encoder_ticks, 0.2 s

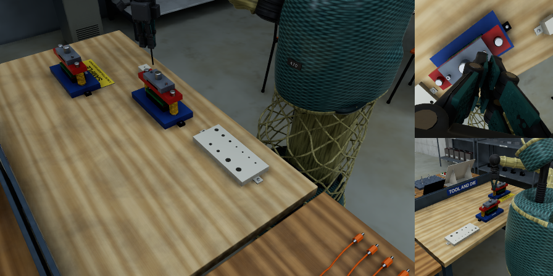R joints 111 70 89 122 -74 -102 109, 572 -347 1064, 0 0 -100, -83 -56 0, 4. Torso joints 561. Base. Camera 1162 624 1632, -50 -56 -67, -75 66 1
3315,2850,3060,3437,1207,886,3291,4,561,0,0,2048

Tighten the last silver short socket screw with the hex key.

3303,2839,3079,3438,1211,877,3009,0,561,0,0,2048
